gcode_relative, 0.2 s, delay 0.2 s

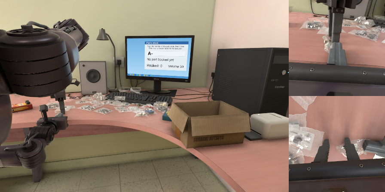R 607 -37 15, 1 -1 -100, -94 -35 -1, 33. L 538 -51 12, 100 7 -3, 7 -100 1, 0. Camera -236 -384 321, 96 -10 -26, -10 -99 1

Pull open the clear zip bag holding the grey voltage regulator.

G4 P0
